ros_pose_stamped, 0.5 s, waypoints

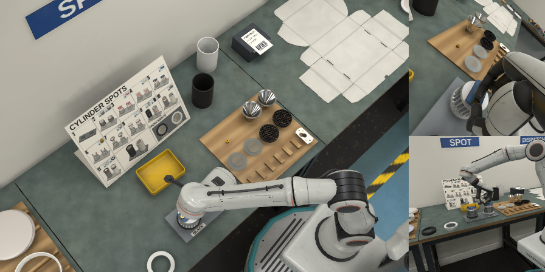R 487 220 86, 1 0 -100, -1 -100 0, 1, tips 23 51 154, 26 82 156, 9 64 89, -15 61 80, -31 60 72. Base. Camera 214 678 1566, 26 -36 -89, -76 -65 4
pose: {position: {x: 0.4869, y: 0.2200, z: 0.0862}, orientation: {x: 1.000, y: -0.005, z: 0.003, w: 0.002}}
gripper: {position: 0.0012}
thumb: {thumb_x: 0.0235, thumb_y: 0.0506, thumb_z: 0.1539}
index: {index_x: 0.0257, index_y: 0.0821, index_z: 0.1564}
middle: {middle_x: 0.0095, middle_y: 0.0643, middle_z: 0.0894}
ring: {ring_x: -0.0146, ring_y: 0.0611, ring_z: 0.0797}
little: {little_x: -0.0313, little_y: 0.0596, little_z: 0.0723}
base: {forward: 0.0000, left: 0.0000, turn_left: 0.000}

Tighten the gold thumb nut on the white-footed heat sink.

pose: {position: {x: 0.4866, y: 0.2201, z: 0.0860}, orientation: {x: 1.000, y: -0.004, z: 0.002, w: 0.002}}
gripper: {position: 0.0065}
thumb: {thumb_x: 0.0235, thumb_y: 0.0476, thumb_z: 0.1539}
index: {index_x: 0.0247, index_y: 0.0865, index_z: 0.1560}
middle: {middle_x: 0.0095, middle_y: 0.0623, middle_z: 0.0984}
ring: {ring_x: -0.0146, ring_y: 0.0611, ring_z: 0.0847}
little: {little_x: -0.0303, little_y: 0.0567, little_z: 0.0794}
